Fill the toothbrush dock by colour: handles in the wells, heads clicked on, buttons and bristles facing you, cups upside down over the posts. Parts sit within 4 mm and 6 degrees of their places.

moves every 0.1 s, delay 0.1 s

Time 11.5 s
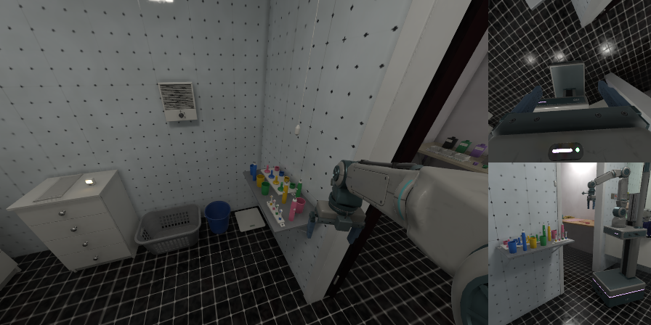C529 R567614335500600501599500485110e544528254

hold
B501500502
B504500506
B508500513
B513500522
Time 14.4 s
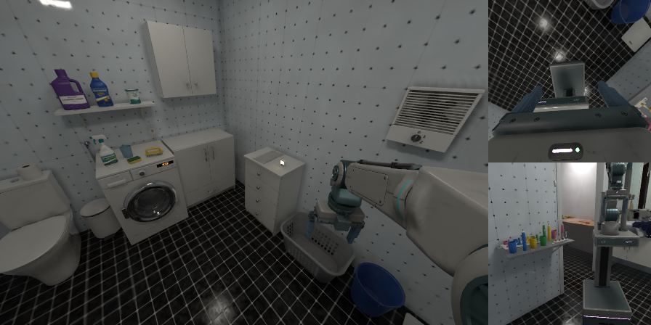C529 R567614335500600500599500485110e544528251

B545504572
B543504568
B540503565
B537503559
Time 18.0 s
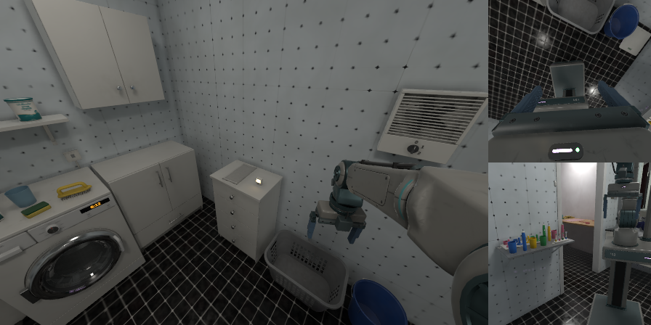C529 R568614335500600501599500485110e544528253

B529496401
B530496403
B530496402
B530496402
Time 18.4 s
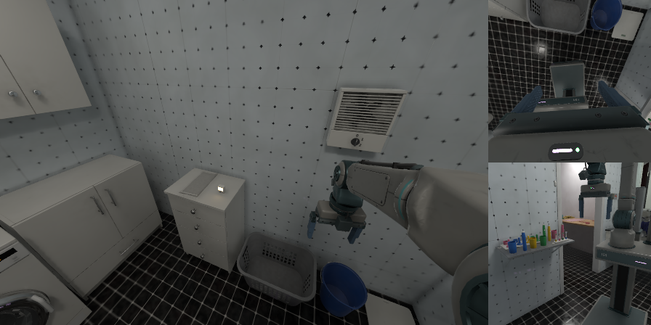C529 R568614335500600501599500485110e544528253

B530496403
B530496405
B529496407
B529496409
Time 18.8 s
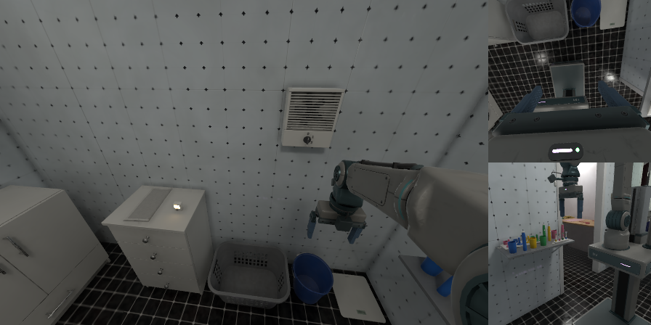C529 R568614334500600500599500485110e544528253

B529496411
B528496413
B527496416
B527496418
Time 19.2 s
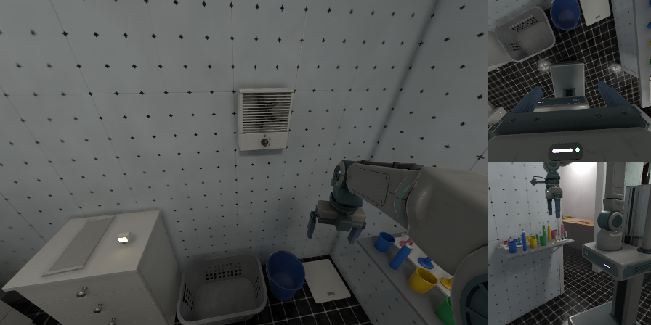C529 R568614334500600500599500485110e544528252

B526496421
B525496424
B524497427
B523497430
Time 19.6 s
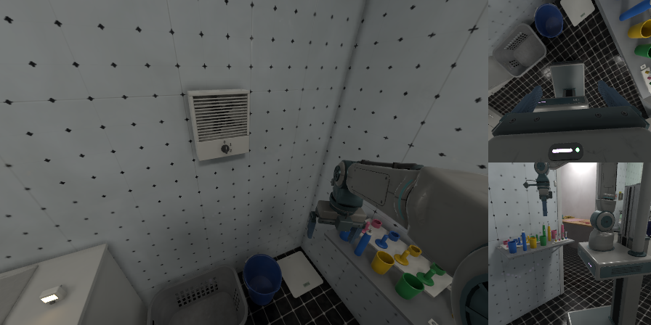C529 R568614335500600500599500485110e544528253

B522497433
B521497435
B519497440
B518497444
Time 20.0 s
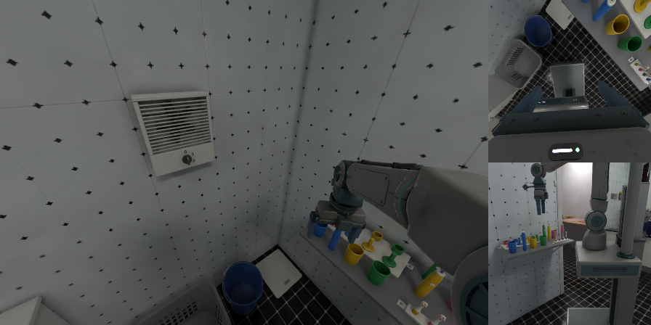C529 R568614334500600501599500485110e544528253

B516497449
B515497453
R499500500 B514498459
B513498463
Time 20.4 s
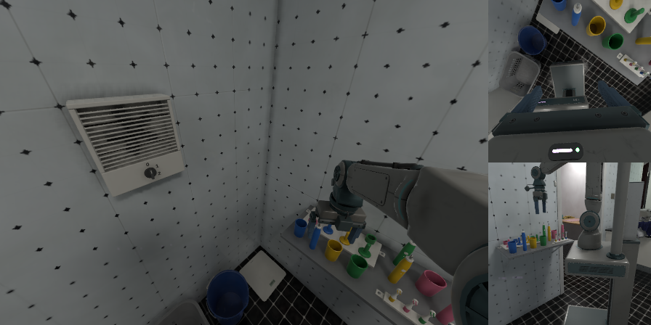C529 R568614334500600501599500485110e544528253

B511498468
B509498471
B507498476
B506498480
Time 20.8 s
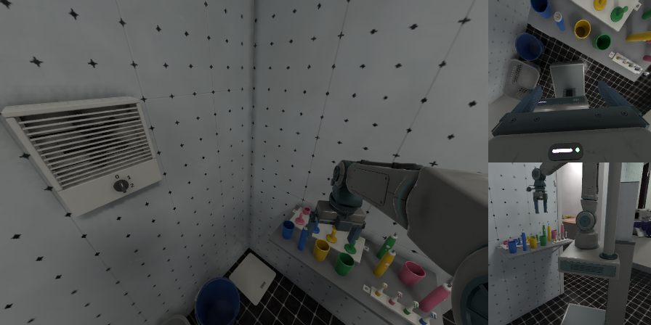C529 R567614335500600501599500485110e544528254

B505498485
B503498489
B501498494
hold
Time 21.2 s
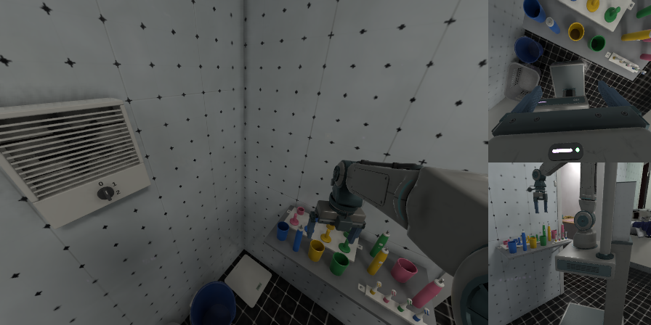C529 R567614334500600500599500485110e544528254

hold
R502501500500500500460 B500500500
R514506501503502499460
R528514502507504499460
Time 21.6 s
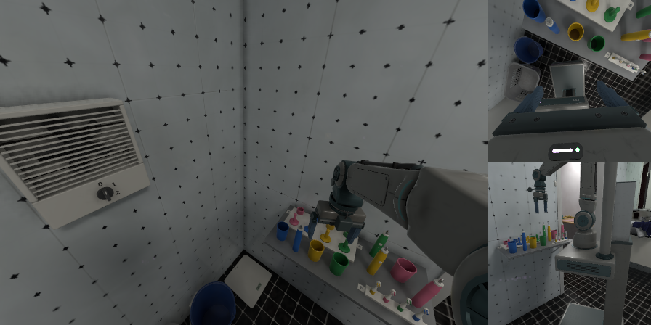C529 R568614335500600501599500485089e545528254

R546522502511506498488
R559527502514507497500
R566531503515508496500
R568532504516508496500
